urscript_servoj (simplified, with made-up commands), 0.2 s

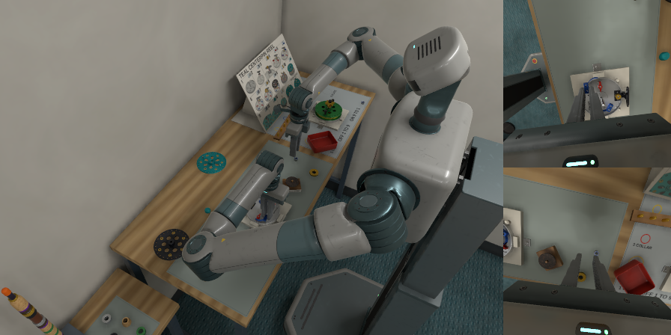R joints 82 54 -106 127 -108 75 73, 458 -263 82, 0 1 -100, 5 -100 -1, 28. L joints 60 26 -85 126 63 -99 6, 414 63 69, 0 1 -100, 100 0 0, 10. Torso joints 834. Base. Camera 85 754 1139, 33 -59 -73, -87 -49 -1
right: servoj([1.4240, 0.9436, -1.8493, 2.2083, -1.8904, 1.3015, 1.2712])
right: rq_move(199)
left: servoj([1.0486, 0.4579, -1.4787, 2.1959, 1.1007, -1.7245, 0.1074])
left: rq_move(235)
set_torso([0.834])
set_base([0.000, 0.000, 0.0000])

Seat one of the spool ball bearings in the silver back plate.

right: servoj([1.3693, 0.9923, -1.8744, 2.1597, -1.9507, 1.2479, 1.2519])
left: servoj([1.0227, 0.3832, -1.5046, 2.1294, 1.0548, -1.7090, 0.1180])
left: rq_move(255)
set_torso([0.835])
set_base([0.000, 0.000, -0.0006])
